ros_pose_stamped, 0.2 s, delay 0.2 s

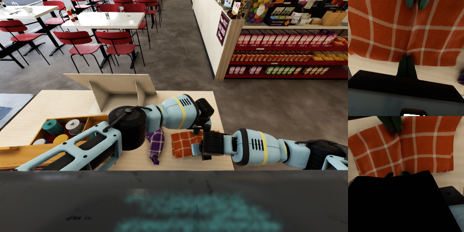R 358 -129 22, 27 3 -96, 10 -99 0, 8. L 472 -120 19, 7 0 -100, 1 100 0, 2. Base. Head 0 52. Camera 107 0 623, 62 0 -78, 0 -100 0
right_pose: {position: {x: 0.3583, y: -0.1292, z: 0.0216}, orientation: {x: -0.989, y: -0.052, z: -0.136, w: 0.008}}
right_gripper: {position: 0.0080}
left_pose: {position: {x: 0.4719, y: -0.1203, z: 0.0186}, orientation: {x: 0.006, y: 0.999, z: 0.002, w: 0.034}}
left_gripper: {position: 0.0015}
base: {forward: 0.0000, left: 0.0000, turn_left: 0.000}
head: {pan: -0.002, tilt: 0.899}

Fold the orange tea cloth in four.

right_pose: {position: {x: 0.3583, y: -0.1297, z: 0.0199}, orientation: {x: -0.989, y: -0.056, z: -0.136, w: 0.008}}
right_gripper: {position: 0.0280}
left_pose: {position: {x: 0.4722, y: -0.1202, z: 0.0159}, orientation: {x: 0.006, y: 0.999, z: 0.002, w: 0.035}}
left_gripper: {position: 0.0002}
base: {forward: 0.0000, left: 0.0002, turn_left: 0.000}
head: {pan: -0.004, tilt: 0.899}
